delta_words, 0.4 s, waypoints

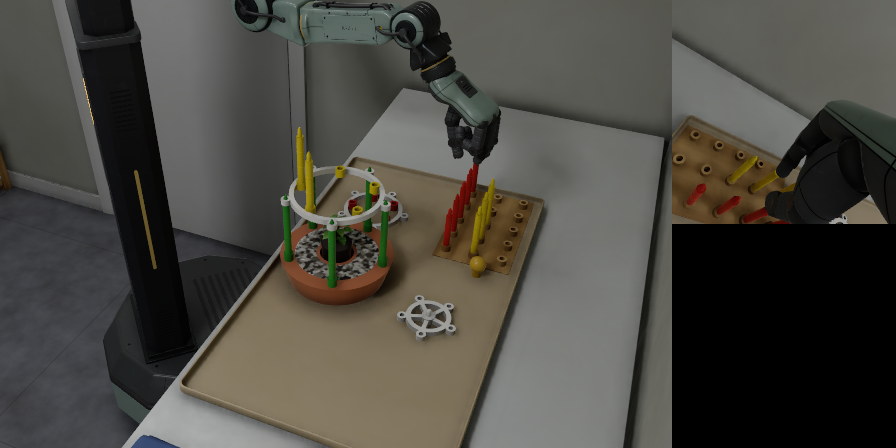R 251 722 1171, -1 100 0, 82 0 -57, 8, tips 19 37 148, 21 76 150, 8 52 89, -13 49 79. Base. Camera 907, 0 60 80, 100 0 0

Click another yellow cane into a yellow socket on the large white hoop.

R right 54 down 33 near 2 ccw 5 open 1t500500500i499500500m500500500r500500500 B500500500
